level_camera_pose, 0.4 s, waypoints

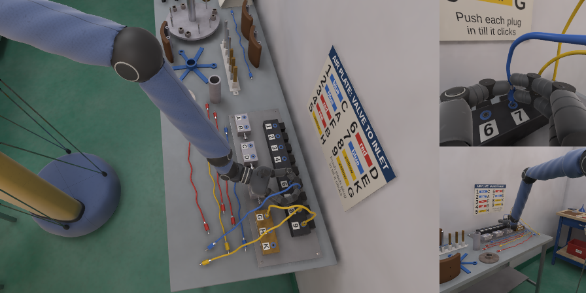R 265 953 321, 95 10 -29, -30 5 -95, 2, tips 0 -15 159, 15 5 161, -15 13 161. Base. Camera 1041, -1 88 47, 100 1 0
R566738330595510471470505405002t500500500i500500500m500500500 B500500500

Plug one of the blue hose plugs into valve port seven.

R567739330595510471470505405000t500506497i500494496m500495498
